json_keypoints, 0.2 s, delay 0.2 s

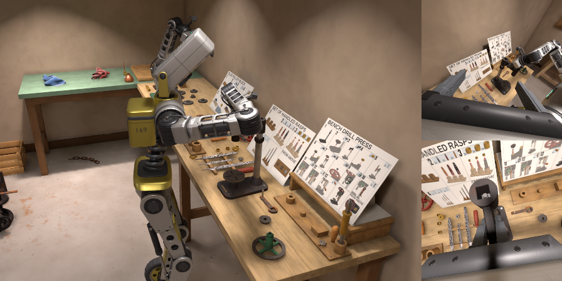R 408 -15 321, 49 10 -86, 21 -98 0, 16. L 247 320 600, 67 -54 -50, -64 -77 -3, 110. Base. Camera 14 -1520 1005, 13 89 -44, 99 -14 1
{"right": {"points": [349.1, -27.4, 425.0, 404.5, 2.5, 321.3, 412.0, -32.6, 321.4]}, "left": {"points": [165.7, 384.6, 660.6, 205.0, 269.7, 598.3, 288.2, 369.5, 602.4]}, "base": [0.0, 0.0, 0.000]}

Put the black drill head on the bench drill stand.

{"right": {"points": [347.1, -27.1, 397.0, 404.3, -4.8, 293.3, 408.5, -24.7, 293.4]}, "left": {"points": [164.7, 385.0, 660.7, 204.1, 270.1, 598.5, 287.3, 369.9, 602.6]}, "base": [-0.1, 0.0, 0.000]}
